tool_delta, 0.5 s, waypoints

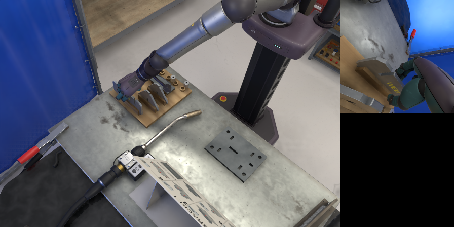R -150 991 763, -32 89 32, -71 0 -70, 34, tips 15 19 125, 24 66 126, 6 71 125, -10 40 66, -22 39 60. Base. Camera 1072, 3 83 56, 100 -3 0

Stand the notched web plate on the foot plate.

R500500501500500500480t500511500i500488500m500490500r500500501l500500500
